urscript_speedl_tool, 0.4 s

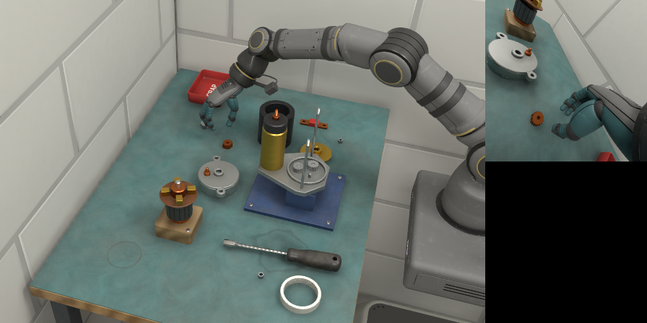R -16 852 1106, 1 100 -1, -96 1 -28, 26, tips 13 20 104, 18 59 106, 4 59 105. Base. Camera 901, 3 66 75, 100 -4 0

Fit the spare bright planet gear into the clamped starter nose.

speedl(in_tool([-0.089, 0.048, 0.045, -0.02, -0.02, 0.47]), a=5)
rq_move(170)
set_thumb([0.000, 0.000, 0.000])
set_index([0.000, 0.000, 0.000])
set_middle([0.000, 0.000, 0.000])
set_base([0.000, 0.000, 0.000])
